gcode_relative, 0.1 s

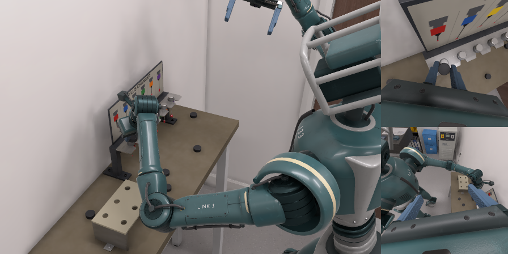R 377 -80 532, -21 77 -61, 89 41 21, 110. L 623 153 169, 51 -19 -84, -34 -94 0, 28. Base. Camera -194 880 982, 51 -63 -59, -78 -63 1

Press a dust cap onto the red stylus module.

T2 G91 G1 X4.3 Y-0.7 Z-2.2 A0.0 B0.0 C0.0 S0.5
